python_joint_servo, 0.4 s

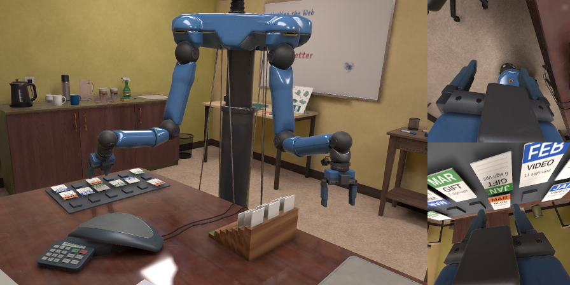R joints 27 11 86 -36 -101 -88, 384 -514 65, -33 -47 -82, 82 -58 0, 61. L joints 42 6 104 0 -104 -20, 384 490 88, 8 7 -99, 38 -93 -4, 94. Torso joints 678. Base. Camera 1621 357 598, -93 -26 -25, -28 96 3
right.servo_j([0.472, 0.191, 1.509, -0.622, -1.760, -1.533])
right.gripper.move(0.061)
left.servo_j([0.733, 0.106, 1.816, -0.002, -1.818, -0.348])
left.gripper.move(0.094)
torso.move(0.678)
base.move(0.000, 0.000, 0.000)

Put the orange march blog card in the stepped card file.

right.servo_j([0.514, 0.200, 1.432, -0.645, -1.675, -1.535])
